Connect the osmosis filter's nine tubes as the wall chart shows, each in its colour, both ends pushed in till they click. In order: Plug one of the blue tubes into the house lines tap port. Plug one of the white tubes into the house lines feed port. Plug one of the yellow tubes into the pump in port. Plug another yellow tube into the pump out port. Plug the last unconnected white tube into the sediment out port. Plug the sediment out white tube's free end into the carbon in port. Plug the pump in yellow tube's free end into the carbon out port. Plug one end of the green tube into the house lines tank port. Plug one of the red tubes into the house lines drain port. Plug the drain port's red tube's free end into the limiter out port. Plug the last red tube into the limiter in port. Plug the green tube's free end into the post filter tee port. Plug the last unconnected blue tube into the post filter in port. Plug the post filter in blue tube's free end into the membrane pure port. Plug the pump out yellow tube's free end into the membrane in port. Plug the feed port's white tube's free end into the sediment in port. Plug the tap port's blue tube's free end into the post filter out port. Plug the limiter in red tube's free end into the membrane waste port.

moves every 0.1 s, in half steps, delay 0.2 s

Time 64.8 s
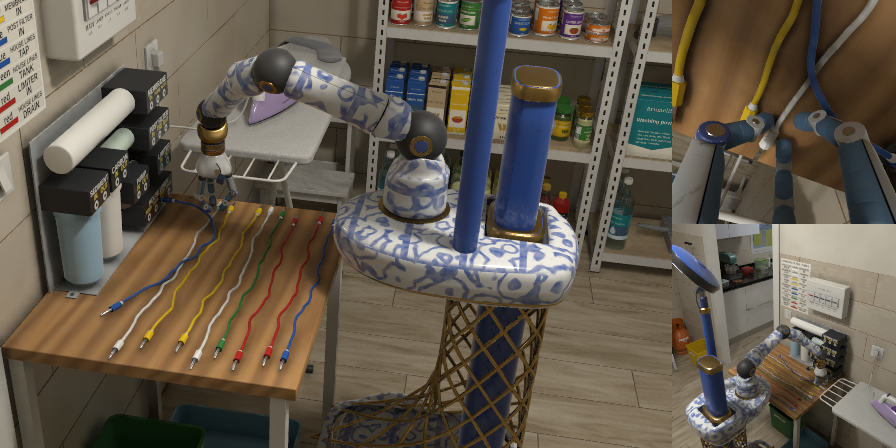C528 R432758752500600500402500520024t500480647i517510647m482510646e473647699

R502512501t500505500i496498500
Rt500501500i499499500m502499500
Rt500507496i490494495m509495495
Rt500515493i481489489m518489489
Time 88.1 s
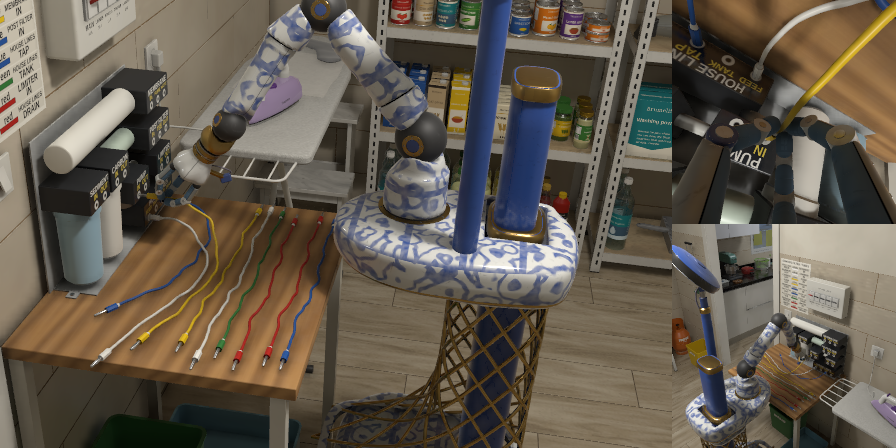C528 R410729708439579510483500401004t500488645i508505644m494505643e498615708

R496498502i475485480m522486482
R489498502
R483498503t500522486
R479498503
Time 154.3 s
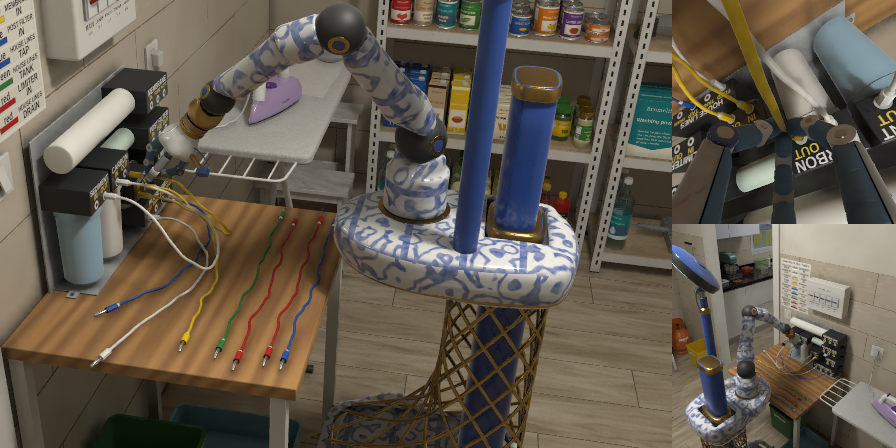C528 R405708692439579510424447462003t500490644i509505644m492503643e505612659

R472498506t500512494i484492490m514494491
R470498506t500513493i483492489
R475500505t500515492i482491488m514494490
Ri481491488m515495490
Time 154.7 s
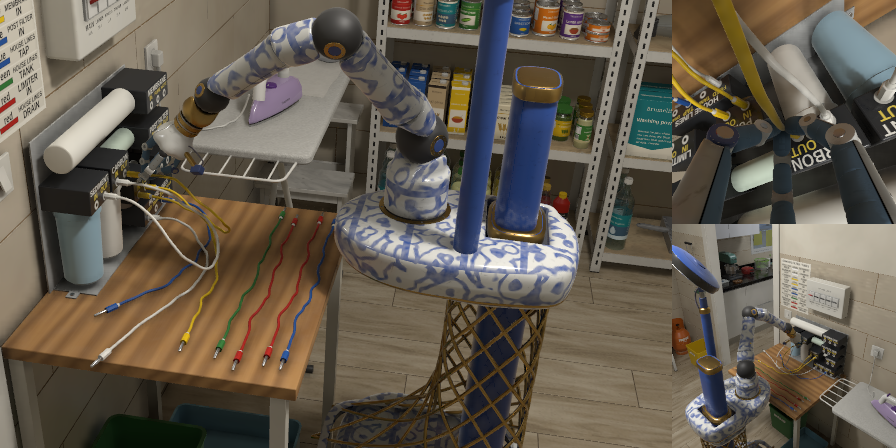C528 R401707692440579510424447462002t500489645i510503644m494501642e503614658

Rt500516491i480492487m515495489
Rt500517491i479492487m516495489
Rt500518490i478491486m517494488
Ri477491485m517494487
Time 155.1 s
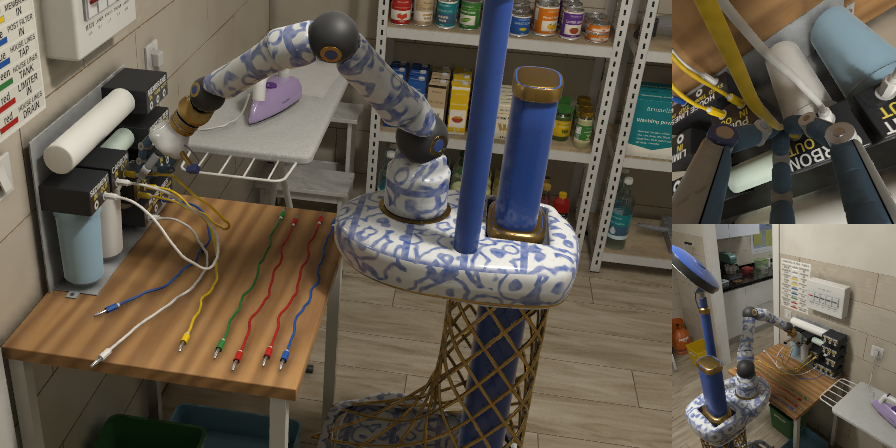C528 R401707692440579510424447462001t500489645i510502643m495499642e502615657

Rt500519489i476490484m518493486
R486502503t500520488i475490483m519493485
Ri475489482m520493485
R491502503t500521487i474489481m520492484
R496502502
R500502500t500514492i481493488m513496490
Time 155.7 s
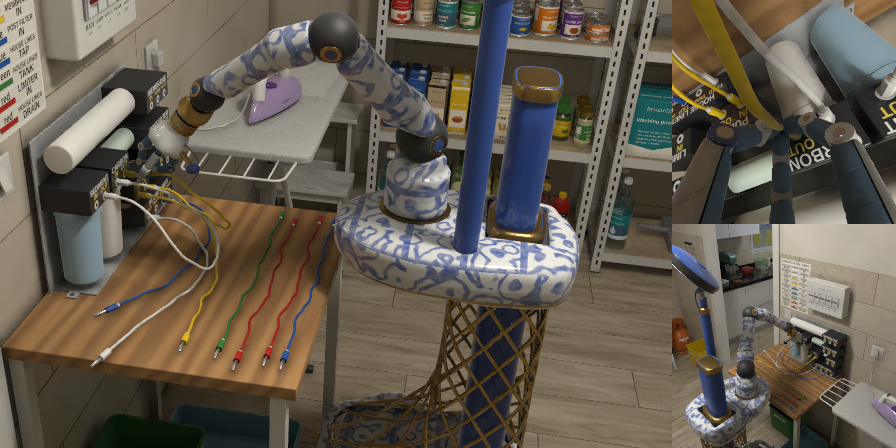C528 R401707692440579510424447462001t500489644i510501643m495499642e502614658

R503502499t500501498i495501498m499504500
Rt500492502i506507503m489510505
R499500502t500490502i508509503m487512505
R502496501t500491502i508510503m486511505
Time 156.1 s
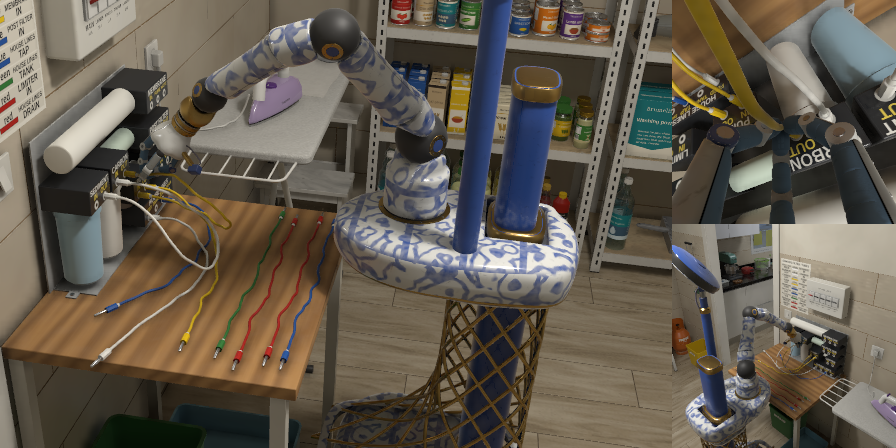C528 R402707692439579511424447462003t500488645i511502643m494500641e503613658

R507492500t500495501i505504502m494505502
R521478497t500499501i501501501m498501501
R535466494t500501500i499499500m501499500
R545462497498500499500e549472492
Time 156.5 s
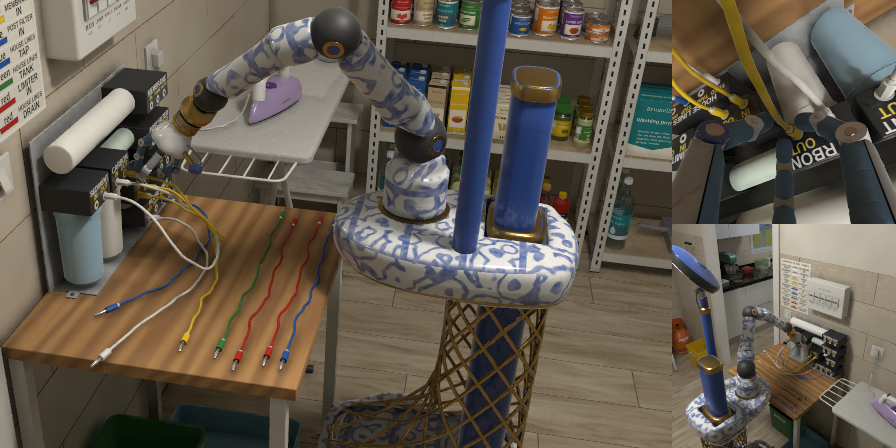C528 R403706692439579511424447462027t500478647i518511647m482511647e506611658

R554466502498502496500e549474492
R559488515497508491500
R563512532494512487500
R562532544492514483500
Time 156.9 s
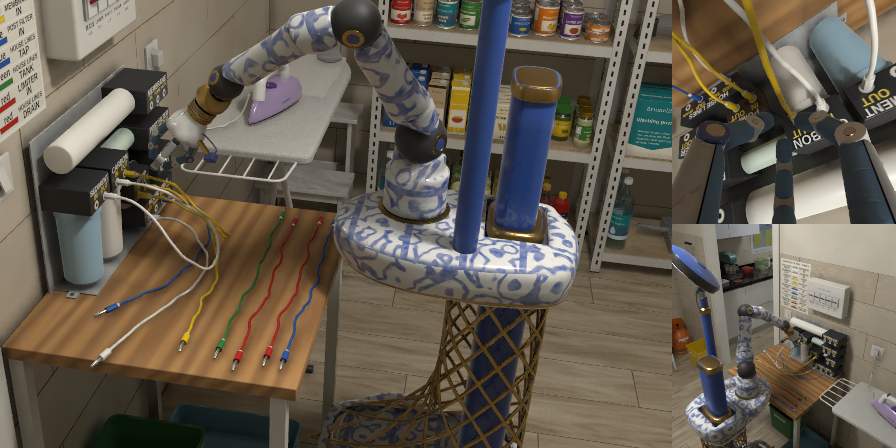C528 R413698692440580510423447463025t500480647i517510647m482510647e516605658

R564542552491516482500
R564544552492516480500
R564544552492516480500
R564544552492516483500e477510509
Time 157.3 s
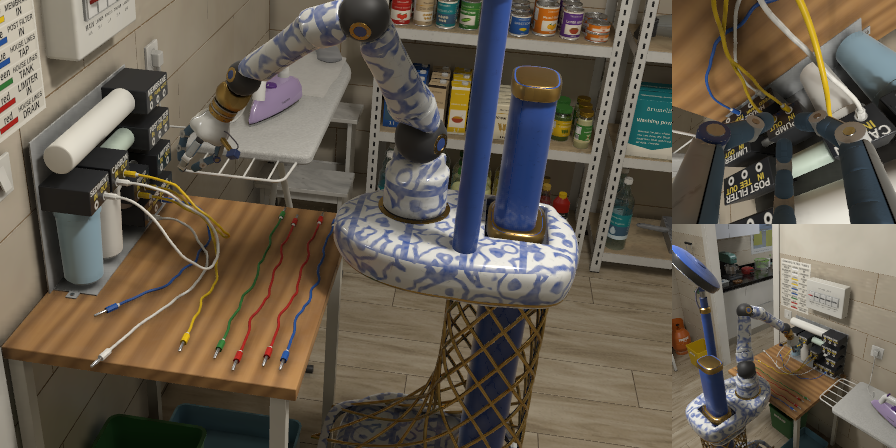C528 R428705702452587511414455475025t500480647i517510647m483510647e516604661

R566546553493516481500
R564544552492516480500
R562544551491516482500
R564544552491516482500
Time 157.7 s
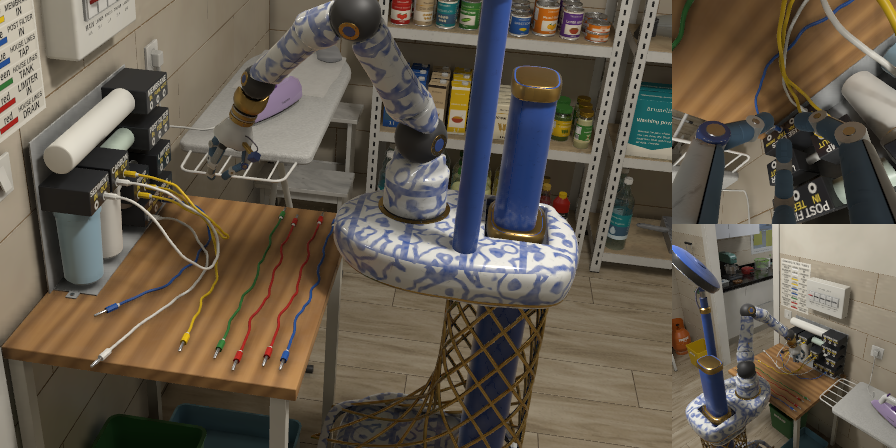C528 R443716714466593511406467489025t500480647i517510647m483510647e510606664

R566544553492516480500
R564544552493514481500e451528523
R564544552493514481500e449532526
R563544554492516480500e450536536
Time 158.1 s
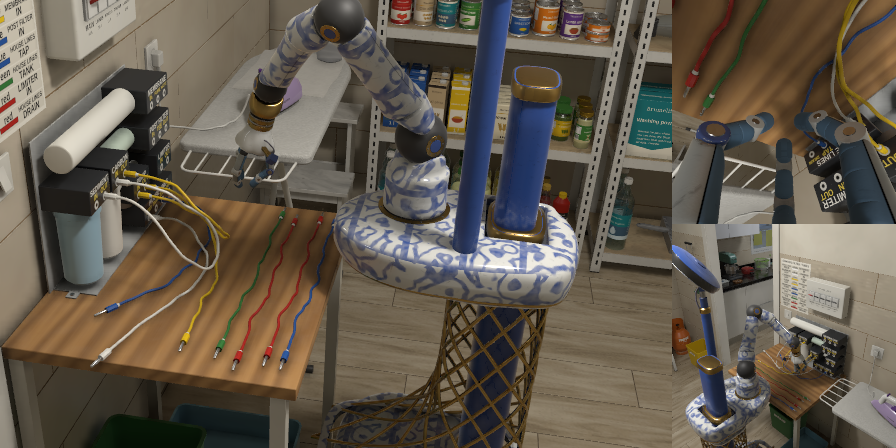C528 R458726726480598507402480502025t500480647i517510647m483510647e501611670

R561544553491516482500e451538542
R556544546494514484500
R543542536494510487500
R526534522496506492500
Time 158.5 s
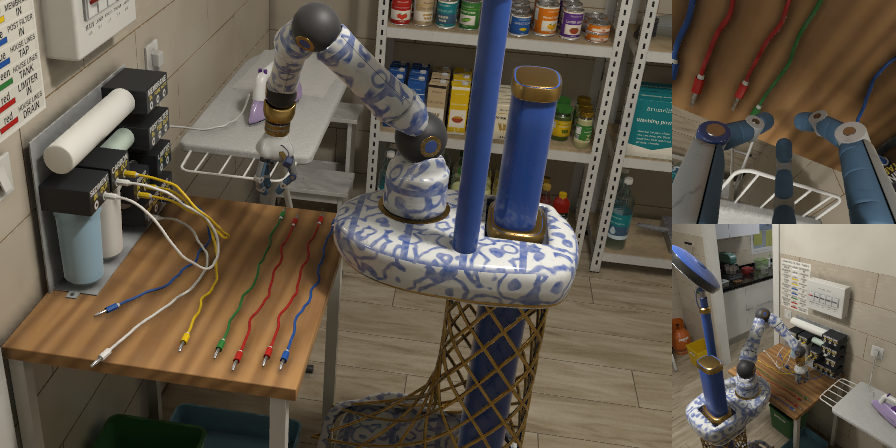C528 R474738738496600502401496516025t500480647i517510647m483510647e491619679

R512524511499504497500
R505510503
hold
hold
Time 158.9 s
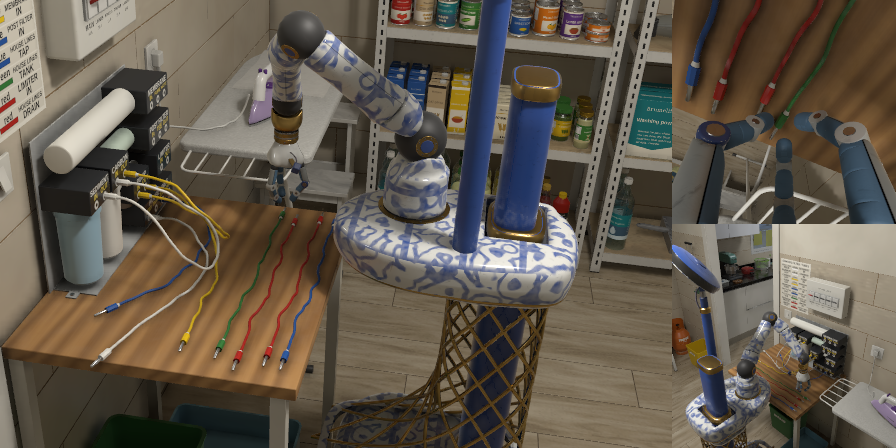C528 R478743742499600500402499520025t500480647i517510647m483510647e487623684

R500500500
hold
R497506501
R492514502500498500500
R486526503499496497500
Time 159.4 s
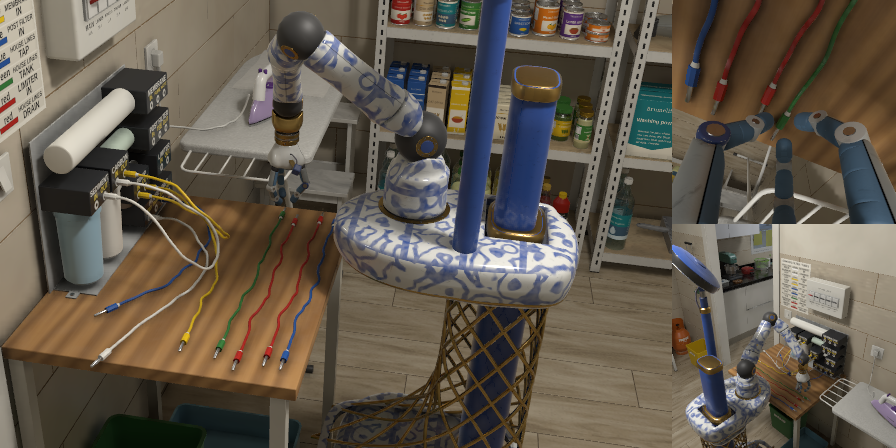C528 R477744741499600500402499520025t500480647i517510647m483510647e486623684

R483538503499494497500e475534509
R485540504500496500500e476534511
R488534504
R493528503
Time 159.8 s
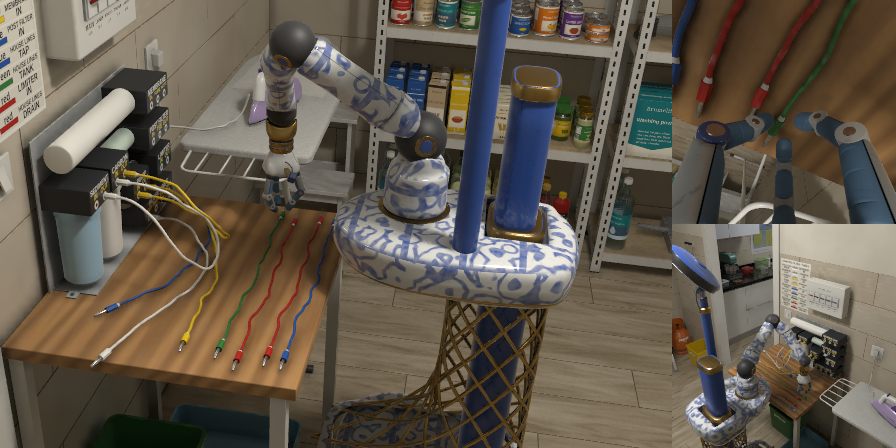C528 R474752742501600500401501516025t500480647i517510647m483510647e481629686

R498524499500498500500
R500518500
R500514500
R500512500t500505500i496497500m504497500
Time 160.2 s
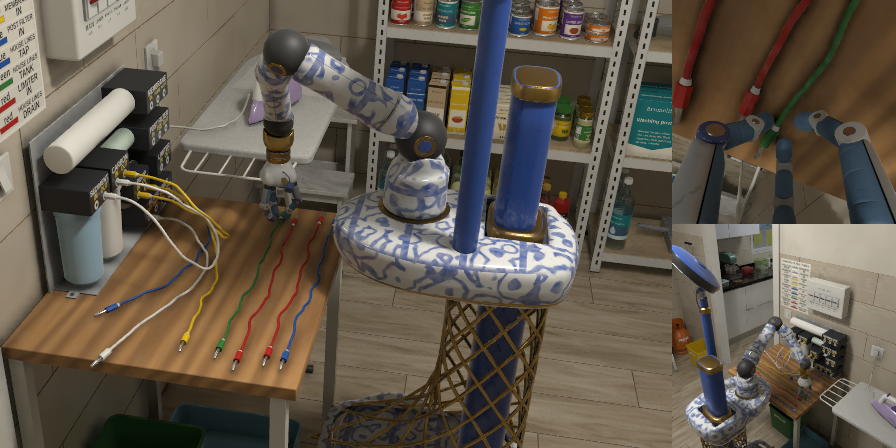C528 R473757742501600500401501515025t500480647i517510647m483510647e479633688

R500510500
R500508500t500505500i496497500m504497500
Rt500505498i494497497m507496497
Rt500512494i485491491m516491491
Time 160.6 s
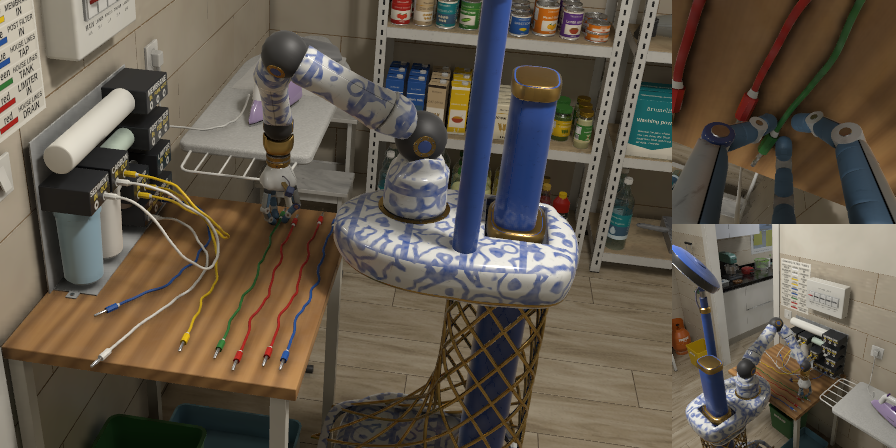C528 R473759742501600500401501516017t500484647i514508647m485508647e479634689

Rt500519489i477487484m524486484
Rt500519489i479488485m520488485
Ri481489487m515489489
Rt500517491m511490491
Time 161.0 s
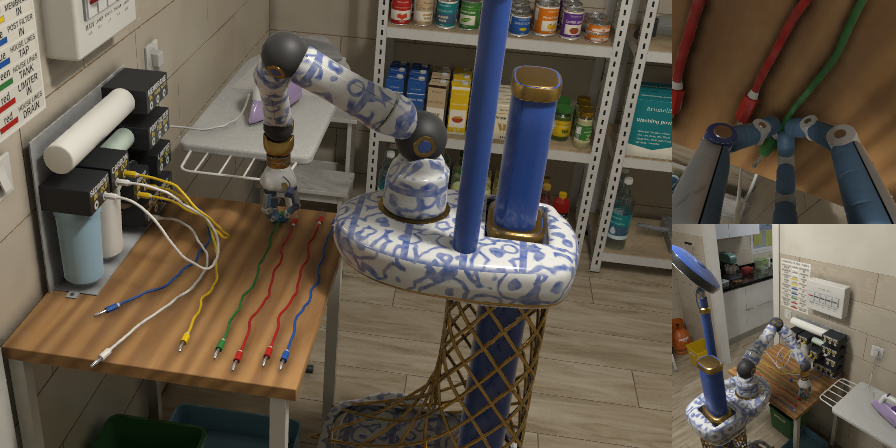C528 R473760742501600500401501516001t500488645i508504643m499504641e478634689

R500494500
R500482500
R500464500t500512494i487493492m506493495
R501448498t500507497i493496497m500496500
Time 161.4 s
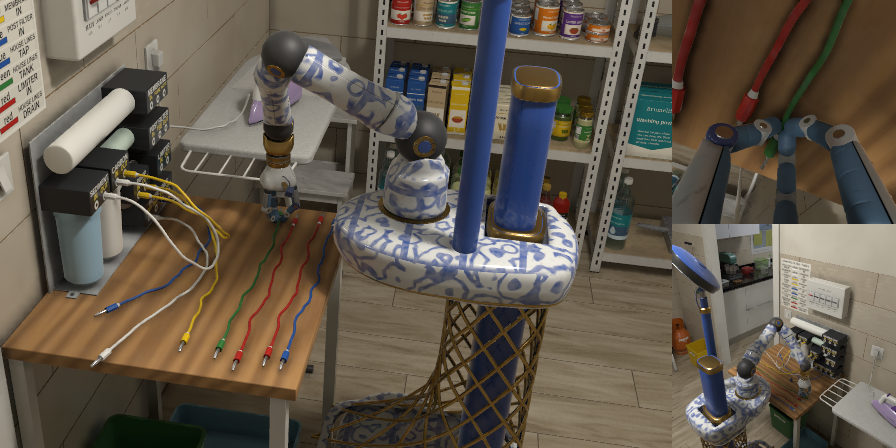C528 R473758742501600500401501515001t500488645i508504644m498505641e479633688

R501448498t500508497i492495496m501495499e519472479
R500460500t500511495i489494494m504494497e514482483
R499476502500500500500t500514493i486492491m508493495e508488491
Rt500513494i488493493m506493496e502496497
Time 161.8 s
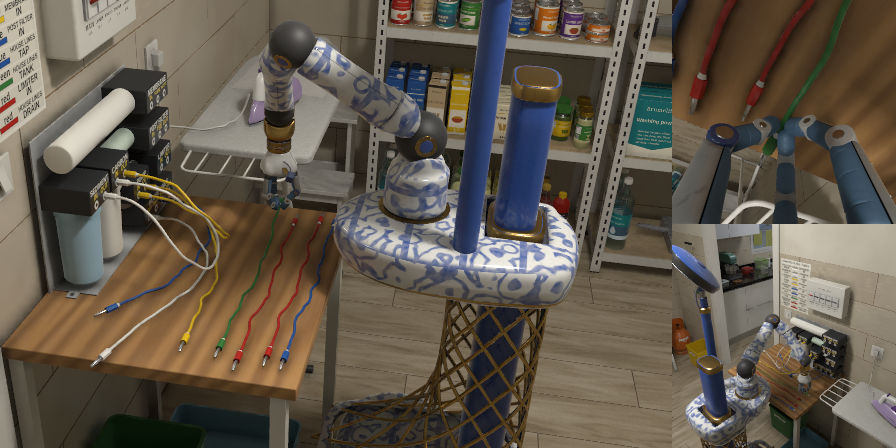C528 R473747742501600500401501515002t500487646i508505645m497504642e483627684

R500498500t500509496i492495496m502496499
Ri492495495
Ri491495495m503495498
Rt500510495
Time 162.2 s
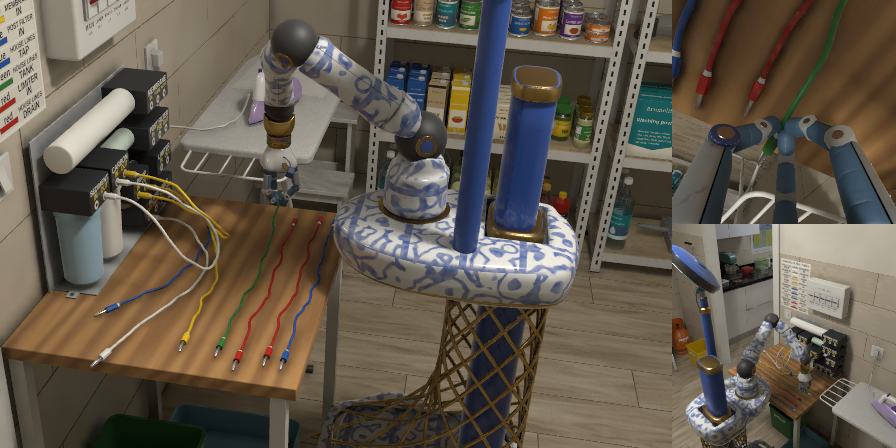C528 R473746742500600500401500515002t500487647i508505645m497504642e484626684

R498498499500498500500
R494496498500494500500
R486494496500486500500
R477494492500478500500
R471492490502472501500
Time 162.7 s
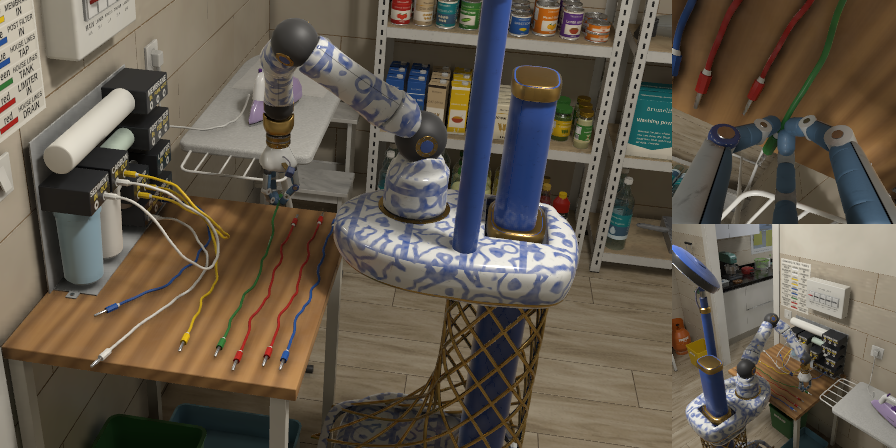C528 R472746742501600500401501512002t500487647i508505645m497504642e484626684

R466490490502466501500
R463492490502466501500
R462494489501466503500e498504492
R462496489499464502500e497504493
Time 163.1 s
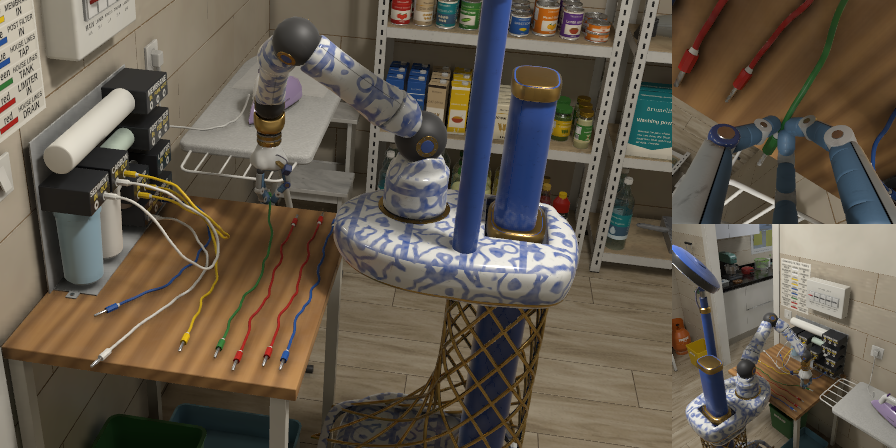C528 R465744740500600501401500489002t500487647i508505645m497504642e485625682

R462496489502464501500
R461496491502466501500
R462496489502466501500
R460498488502464501500
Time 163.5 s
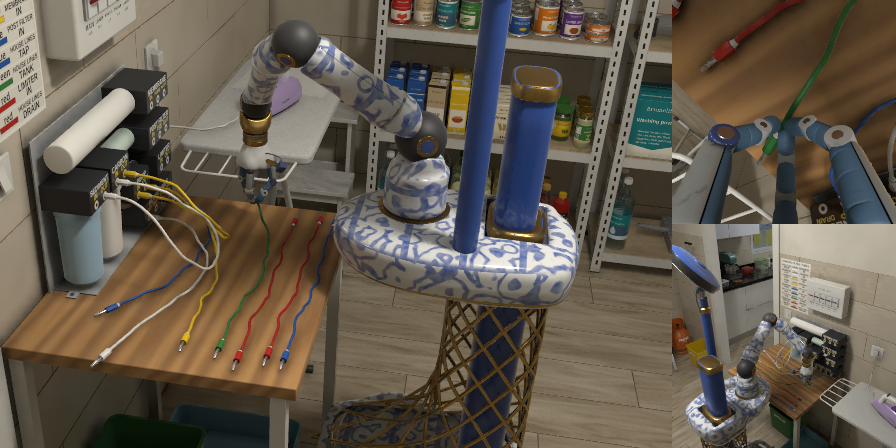C528 R456743737499600501407499462002t500487647i508505645m497504642e484626681

R457496488501464503500
R457496488501464503500
R458496487502466501500
R460496488502466501500e493512496
